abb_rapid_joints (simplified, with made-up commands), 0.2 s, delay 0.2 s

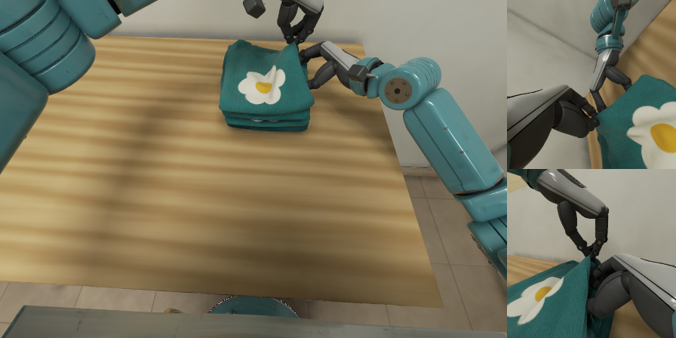R joints 51 30 -34 101 53 -45 44, 627 -66 881, 12 75 -65, 97 7 25, 30, tips 17 26 124, 21 69 125, 4 72 125. L joints 105 5 -78 61 81 -62 -25, 662 -49 948, 30 12 -95, -27 96 3, 0, tips 17 -48 121, 21 -57 126, 4 -45 120. Torso joints 185. Base. Camera 190 3 1220, 51 2 -86, 5 -100 0
T_ROB_R: MoveAbsJ [50.6,29.8,-34.0,100.7,53.2,-45.1,43.8], v10, fine, tool0;
T_ROB_R: g_MoveTo 29.9;
T_ROB_R: Set_thumb [16.7,25.8,123.6];
T_ROB_R: Set_index [20.6,69.3,125.4];
T_ROB_R: Set_middle [4.2,72.1,124.9];
T_ROB_L: MoveAbsJ [104.8,5.5,-78.0,61.1,81.3,-61.9,-25.0], v10, fine, tool0;
T_ROB_L: g_MoveTo 0.0;
T_ROB_L: Set_thumb [16.6,-48.1,121.2];
T_ROB_L: Set_index [21.1,-57.4,125.5];
T_ROB_L: Set_middle [4.2,-45.5,119.9];
Set_torso [184.9];
Set_base [0.0,0.0,0.0];

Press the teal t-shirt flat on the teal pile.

T_ROB_R: MoveAbsJ [51.5,31.5,-32.9,102.0,55.1,-46.6,44.0], v60, fine, tool0;
T_ROB_R: g_MoveTo 34.4;
T_ROB_R: Set_thumb [15.7,22.4,123.8];
T_ROB_R: Set_index [20.6,70.8,125.4];
T_ROB_R: Set_middle [4.2,71.7,124.9];
T_ROB_L: Set_thumb [20.6,-76.7,103.8];
T_ROB_L: Set_index [19.2,-29.4,111.4];
T_ROB_L: Set_middle [4.7,-43.9,119.2];
Set_base [-0.2,0.0,0.0];
